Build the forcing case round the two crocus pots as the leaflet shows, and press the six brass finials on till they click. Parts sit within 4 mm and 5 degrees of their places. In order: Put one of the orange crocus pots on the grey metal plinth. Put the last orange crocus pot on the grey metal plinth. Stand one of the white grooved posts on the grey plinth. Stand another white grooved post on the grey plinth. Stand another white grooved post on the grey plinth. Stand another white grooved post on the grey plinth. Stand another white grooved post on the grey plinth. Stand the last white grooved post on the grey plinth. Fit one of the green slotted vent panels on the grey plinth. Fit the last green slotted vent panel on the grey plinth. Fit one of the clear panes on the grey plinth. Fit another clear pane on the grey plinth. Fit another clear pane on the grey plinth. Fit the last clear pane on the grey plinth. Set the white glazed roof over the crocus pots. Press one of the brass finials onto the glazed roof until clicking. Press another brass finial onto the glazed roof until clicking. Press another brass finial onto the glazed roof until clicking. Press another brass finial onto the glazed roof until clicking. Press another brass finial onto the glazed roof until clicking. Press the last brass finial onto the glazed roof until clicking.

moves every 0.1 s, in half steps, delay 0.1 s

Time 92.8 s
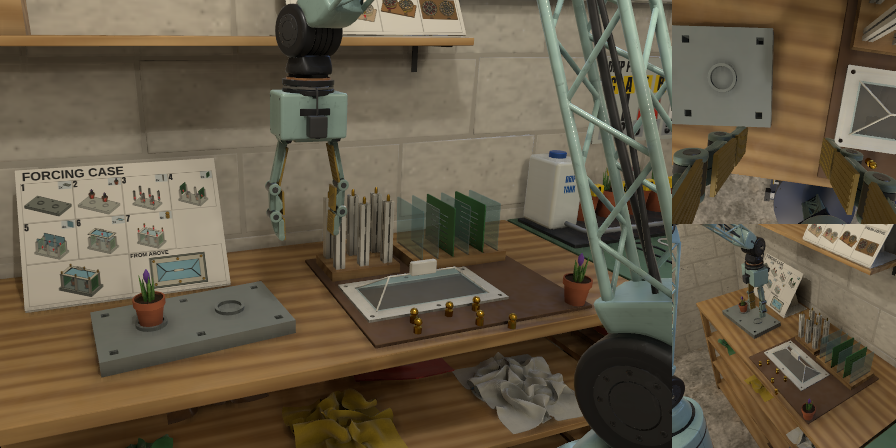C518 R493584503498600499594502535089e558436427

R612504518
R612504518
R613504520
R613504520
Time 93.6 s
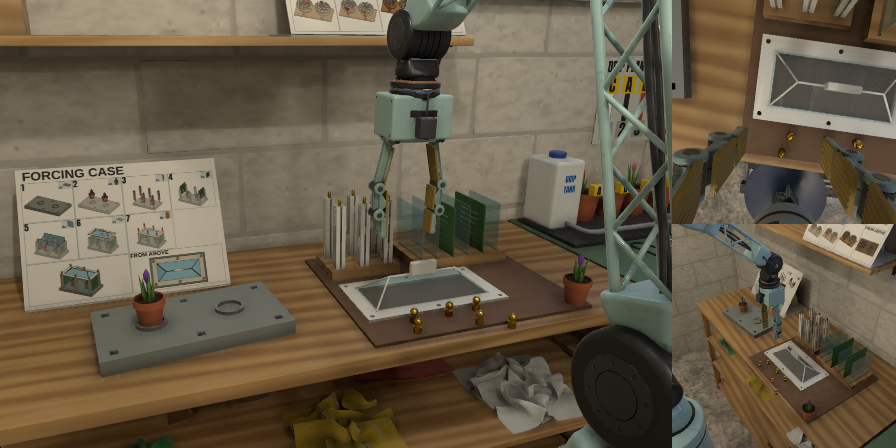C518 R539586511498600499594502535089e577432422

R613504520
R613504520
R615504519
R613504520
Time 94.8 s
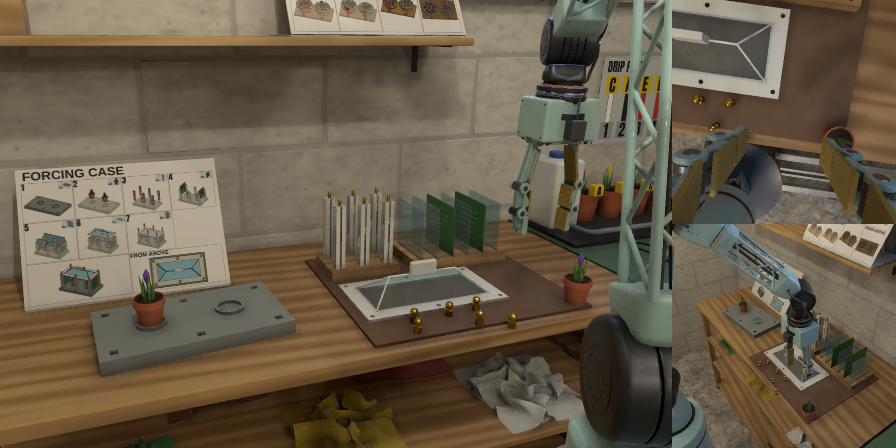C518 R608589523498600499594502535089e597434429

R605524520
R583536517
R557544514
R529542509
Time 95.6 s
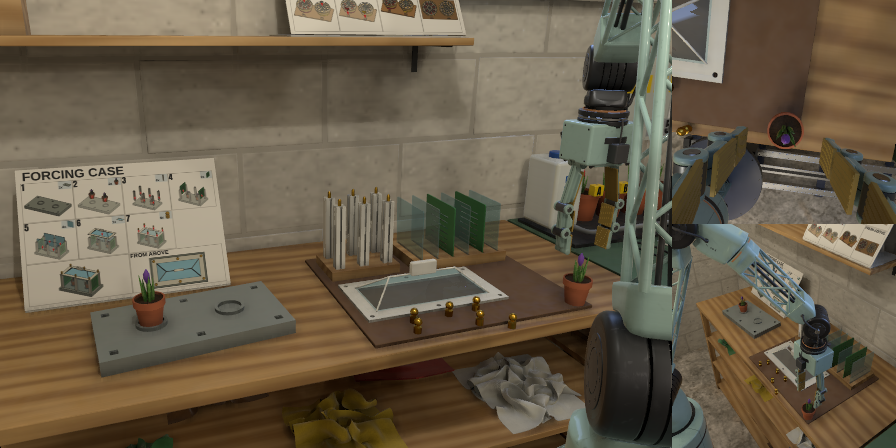C518 R627600527500600499594500535089e605438441

hold
hold
hold
R500512500
R501526502
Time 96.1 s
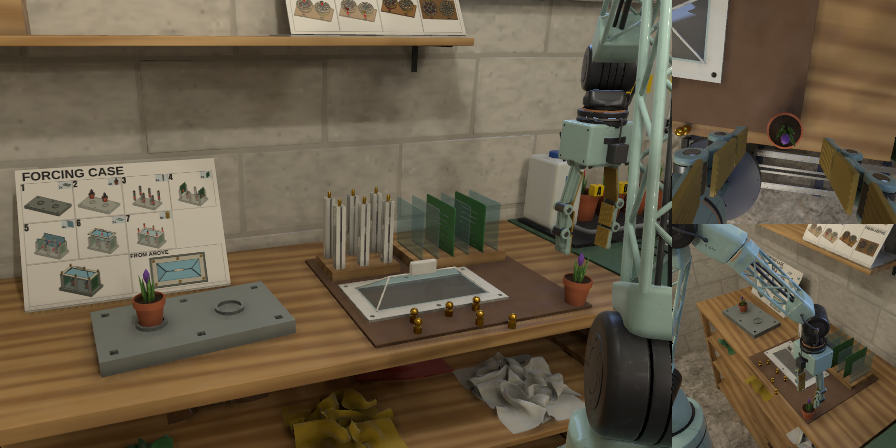C518 R627600527501600500594500534089e604438441

R502548501
R502560501502500501500
R502570501
R500568500
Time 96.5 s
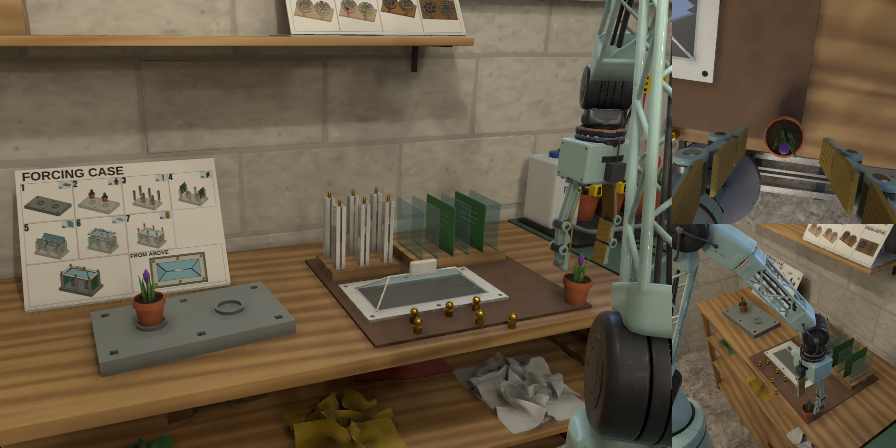C518 R628612527500600500594500534089e607441449

R500552500
R500534500
R500514500
hold
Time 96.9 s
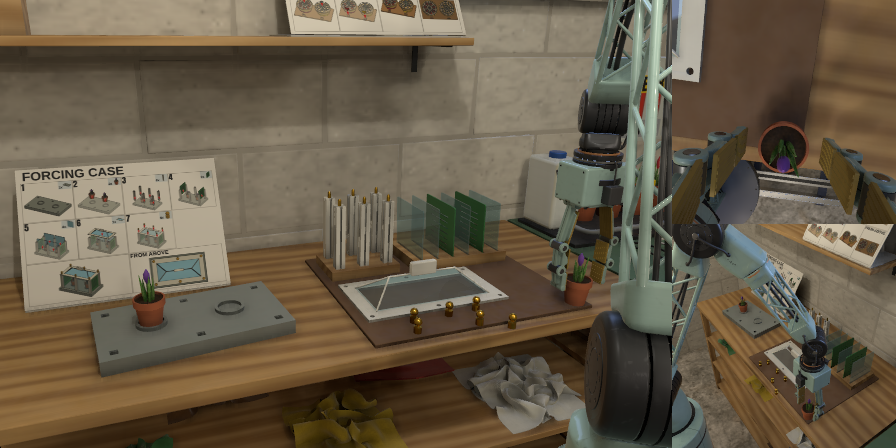C518 R628620527500600500594500534089e609444455

R500498500
hold
R500500500500500500460
R500500500500500500460
R500500500500500500460
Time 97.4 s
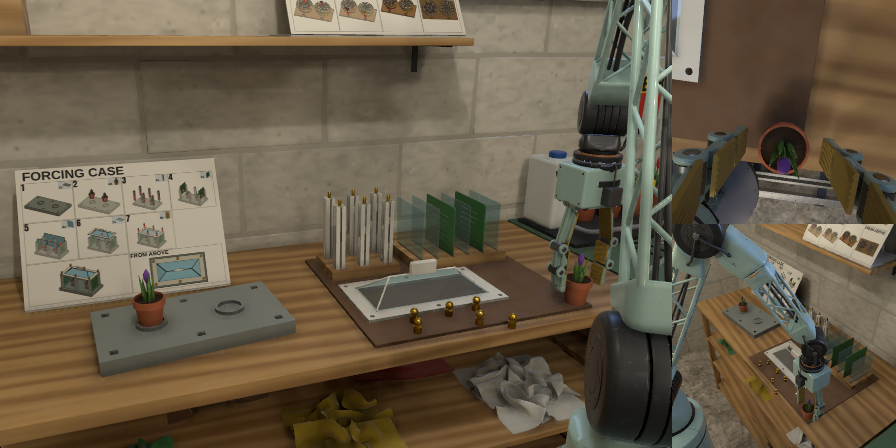C518 R628620527500600500594500534089e609444455

R500500500500500500460
R500500500500500500460
R500500500500500500460
R500500500500500500490
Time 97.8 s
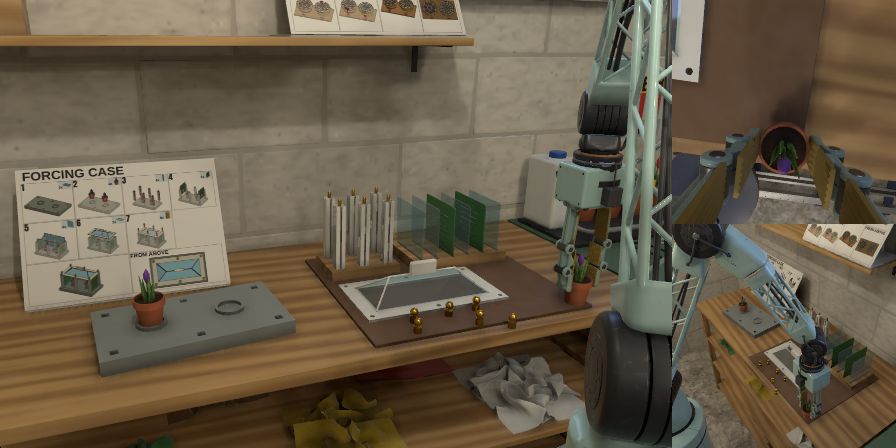C518 R628620527500600500594500534056e609444455

R500500500500500500490
R500500500500500500490
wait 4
R498488501
R496472499
R481456497
R459450494
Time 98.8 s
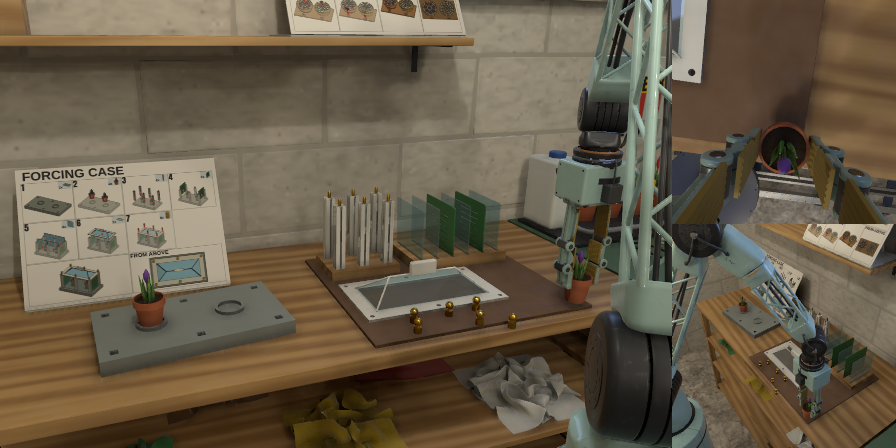C518 R627616527500600501594500534056e607442451

R428452492
R404460490
R390472490
R385478487
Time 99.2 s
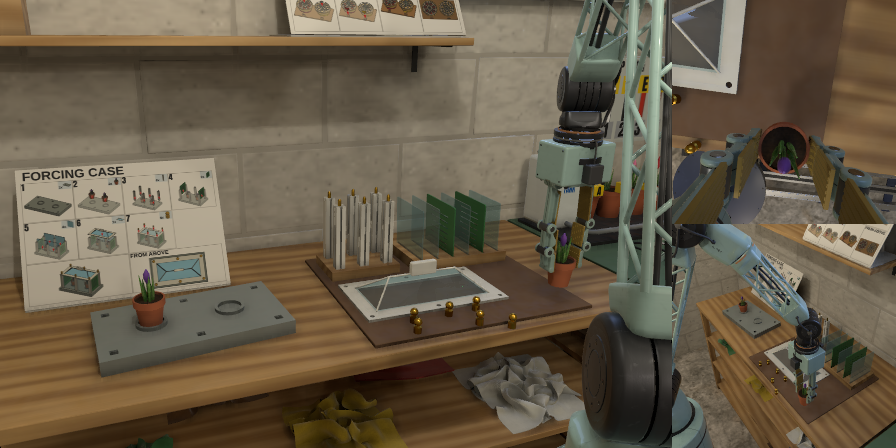C518 R611607525502600501594498534056e597438442

R383486487
R382490485
R383494487
R382494485
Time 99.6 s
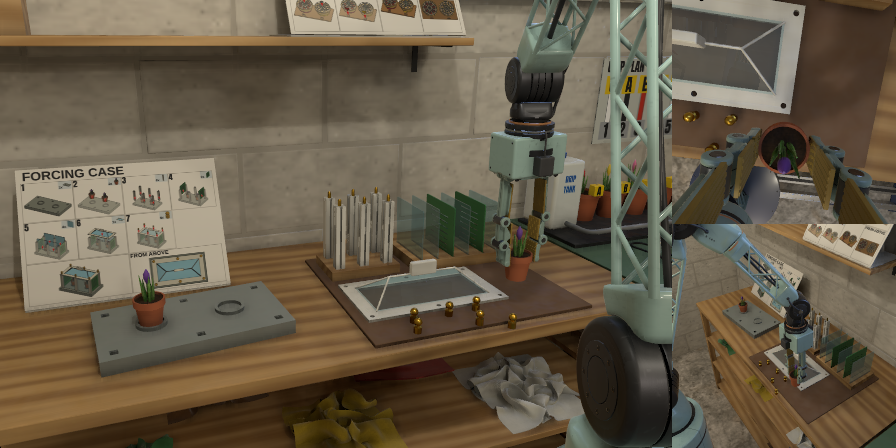C518 R587604523503600501594497534056e587436438

R385496487
R384496485
R382496485
R383496487
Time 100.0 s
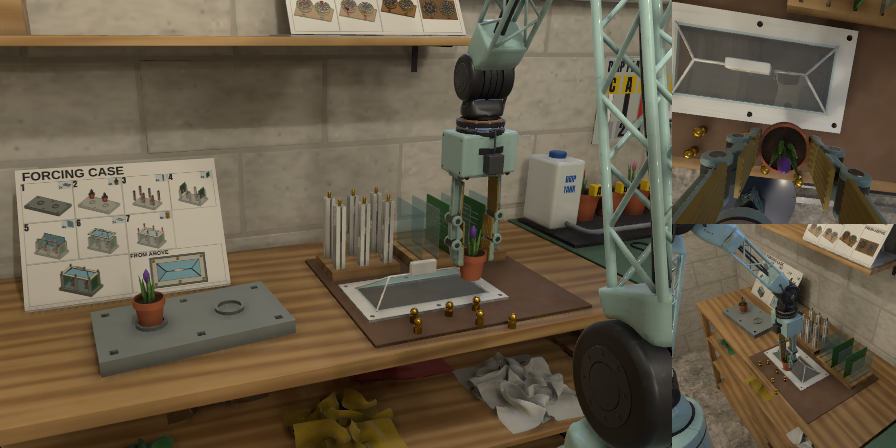C518 R563603520503600501594497534056e578436436

R381496488
R381496488
R383496487
R383496487
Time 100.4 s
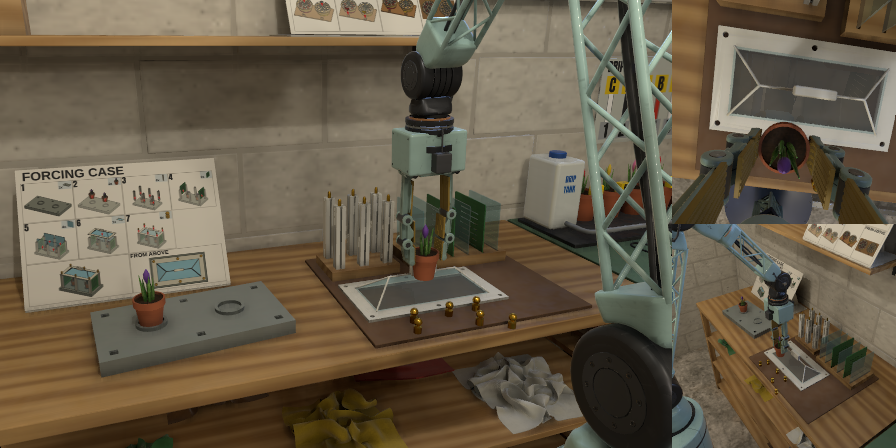C518 R539602517503600501594497534056e569437437

R383496487
R383496487
R382496485
R380496486
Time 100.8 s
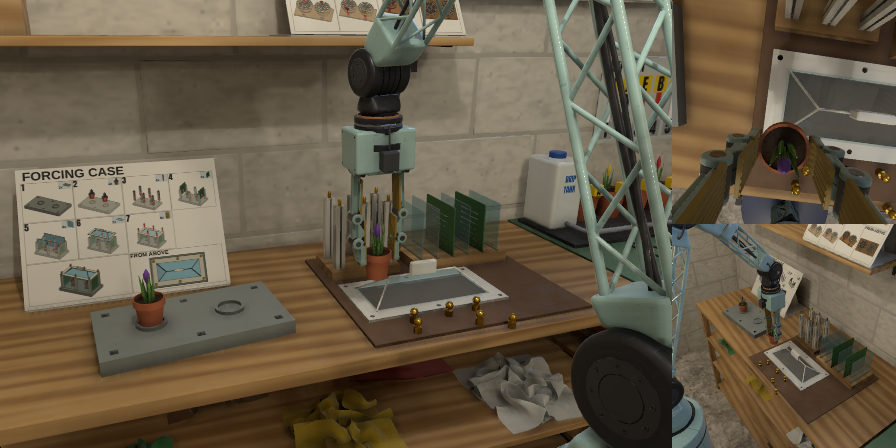C518 R515601515502600501594497534056e559439438

R381498488
R383498487
R383500487
R382500485
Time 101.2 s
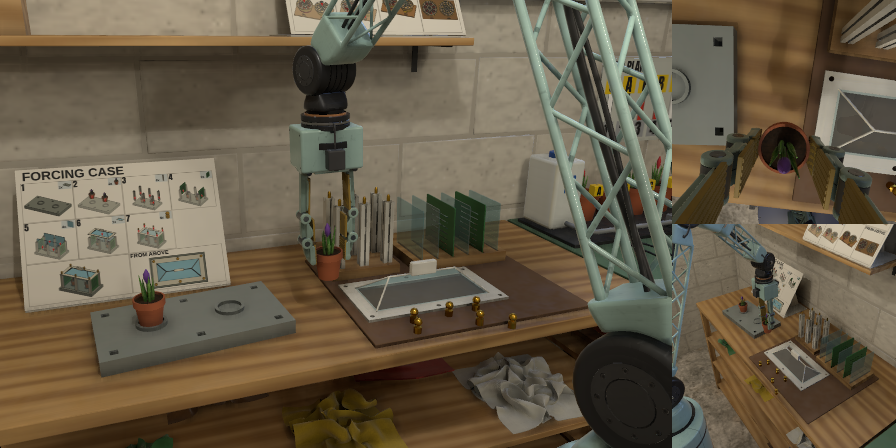C518 R490600512502600501594498534056e546443440

R382502485
R381506488
R383514487
R387522488
